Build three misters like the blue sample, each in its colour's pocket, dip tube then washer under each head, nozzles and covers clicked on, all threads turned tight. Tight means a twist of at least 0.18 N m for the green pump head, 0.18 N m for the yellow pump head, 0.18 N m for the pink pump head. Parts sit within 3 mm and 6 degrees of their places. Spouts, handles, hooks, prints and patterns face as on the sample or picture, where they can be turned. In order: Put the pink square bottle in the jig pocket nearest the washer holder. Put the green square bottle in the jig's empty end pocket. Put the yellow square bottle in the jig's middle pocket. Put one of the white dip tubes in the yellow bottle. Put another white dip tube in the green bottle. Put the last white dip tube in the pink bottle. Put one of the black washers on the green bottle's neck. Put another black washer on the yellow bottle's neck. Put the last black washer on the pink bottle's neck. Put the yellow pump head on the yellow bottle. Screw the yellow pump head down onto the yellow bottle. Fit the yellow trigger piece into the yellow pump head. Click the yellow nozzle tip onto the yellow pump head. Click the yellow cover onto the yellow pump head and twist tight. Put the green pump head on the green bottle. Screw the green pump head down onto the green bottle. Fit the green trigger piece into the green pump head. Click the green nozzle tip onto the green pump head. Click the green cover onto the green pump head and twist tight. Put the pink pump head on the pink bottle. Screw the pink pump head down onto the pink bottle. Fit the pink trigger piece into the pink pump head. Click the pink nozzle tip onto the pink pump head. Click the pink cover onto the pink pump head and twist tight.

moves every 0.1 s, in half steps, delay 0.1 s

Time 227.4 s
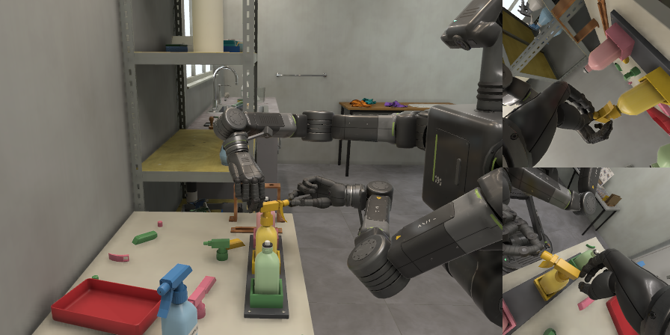C515 R501592500500600501543500410002t515538624i523557625m506554626r490540566l478539560e551550561 L529593512410501457543500410000t515459624i524449625m506447625r490459566l479461559e564600437

Rt500504500i500496500 Lt503473487i496514494m499512494l501500497
Rt500504500i500495500 Lt503481492i497510496m499508496r500500497l501499497
Rt500507498i500497499m500496498l501500499 Lt501491496i497505498m500503498r500500497
Rt501518493i498492497m499491495r500500497l501500497 Lt501501500i498499500m500499500r500500497l500500498
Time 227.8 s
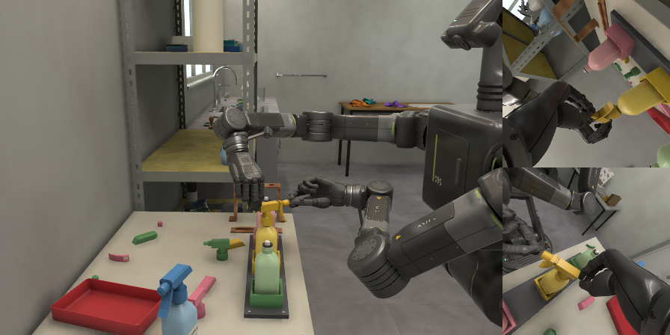C515 R501592500500600501543500410000t515542625i524552626m506551626r490540566l478539560e551550561 L529593512410501457543500410000t515454623i525452625m505449624r490459562l479460556e564600437

R504498498t502521491i498491496m499490494 L500498496t501502500m500499501r500500497l500500498
Rt501510496i499496498m499495497r500500497l501500497 Lr499499498l500500498
R504498500t500502499i500499499m500499499r500500497l501500498 Li500501500l500499499
R506498500m500499500l500500498 L500496498r500499500e506508498
